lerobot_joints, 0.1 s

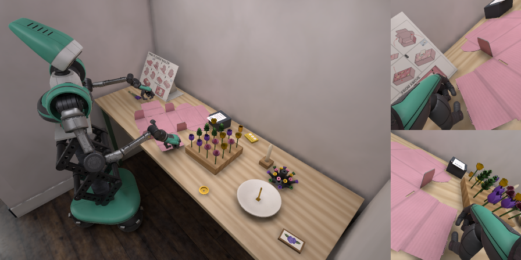R joints 5 42 -7 107 38 -62 21, 487 -307 39, 0 12 -99, 100 -2 0, 6, tips 17 32 107, 18 62 108, 6 43 74, -9 40 66, -21 39 59. L joints 8 42 -11 106 36 -62 21, 497 285 37, 0 -11 -99, -100 2 -1, 6, tips 18 -32 106, 18 -62 108, 7 -43 74, -10 -40 66, -22 -39 60. Torso joints 315. Base. Camera 201 -1302 1026, 31 70 -64, 91 -41 -1
{"right_j1.pos": 4.7, "right_j2.pos": 42.5, "right_j3.pos": -6.6, "right_j4.pos": 106.6, "right_j5.pos": 37.5, "right_j6.pos": -61.8, "right_j7.pos": 20.5, "right_grip.pos": 6, "right_thumb_x.pos": 17.1, "right_thumb_y.pos": 31.6, "right_thumb_z.pos": 106.8, "right_index_x.pos": 18.0, "right_index_y.pos": 62.2, "right_index_z.pos": 107.6, "right_middle_x.pos": 6.3, "right_middle_y.pos": 43.2, "right_middle_z.pos": 74.1, "right_ring_x.pos": -9.5, "right_ring_y.pos": 39.8, "right_ring_z.pos": 66.2, "right_little_x.pos": -21.2, "right_little_y.pos": 39.1, "right_little_z.pos": 59.5, "left_j1.pos": 8.4, "left_j2.pos": 41.8, "left_j3.pos": -11.2, "left_j4.pos": 105.6, "left_j5.pos": 36.3, "left_j6.pos": -61.8, "left_j7.pos": 20.8, "left_grip.pos": 6, "left_thumb_x.pos": 17.5, "left_thumb_y.pos": -31.8, "left_thumb_z.pos": 106.2, "left_index_x.pos": 17.9, "left_index_y.pos": -61.7, "left_index_z.pos": 107.7, "left_middle_x.pos": 6.6, "left_middle_y.pos": -43.2, "left_middle_z.pos": 74.4, "left_ring_x.pos": -10.0, "left_ring_y.pos": -39.6, "left_ring_z.pos": 65.7, "left_little_x.pos": -21.6, "left_little_y.pos": -39.2, "left_little_z.pos": 59.8, "t1.pos": 314.8, "forward.pos": 0.0, "left.pos": 0.0, "turn_left.pos": 0.0}

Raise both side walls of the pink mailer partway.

{"right_j1.pos": 4.2, "right_j2.pos": 43.4, "right_j3.pos": -6.6, "right_j4.pos": 105.7, "right_j5.pos": 39.1, "right_j6.pos": -60.0, "right_j7.pos": 20.2, "right_grip.pos": 6, "right_thumb_x.pos": 17.2, "right_thumb_y.pos": 31.0, "right_thumb_z.pos": 106.3, "right_index_x.pos": 17.9, "right_index_y.pos": 62.3, "right_index_z.pos": 107.6, "right_middle_x.pos": 6.2, "right_middle_y.pos": 43.4, "right_middle_z.pos": 73.3, "right_ring_x.pos": -9.5, "right_ring_y.pos": 39.9, "right_ring_z.pos": 65.4, "right_little_x.pos": -20.9, "right_little_y.pos": 38.9, "right_little_z.pos": 59.4, "left_j1.pos": 8.0, "left_j2.pos": 41.9, "left_j3.pos": -10.8, "left_j4.pos": 104.5, "left_j5.pos": 37.3, "left_j6.pos": -60.6, "left_j7.pos": 20.0, "left_grip.pos": 6, "left_thumb_x.pos": 17.8, "left_thumb_y.pos": -31.6, "left_thumb_z.pos": 106.0, "left_index_x.pos": 17.9, "left_index_y.pos": -61.5, "left_index_z.pos": 107.7, "left_middle_x.pos": 6.6, "left_middle_y.pos": -43.0, "left_middle_z.pos": 74.1, "left_ring_x.pos": -10.0, "left_ring_y.pos": -39.7, "left_ring_z.pos": 65.8, "left_little_x.pos": -21.2, "left_little_y.pos": -39.0, "left_little_z.pos": 59.2, "t1.pos": 314.5, "forward.pos": 0.0, "left.pos": 0.0, "turn_left.pos": 0.0}
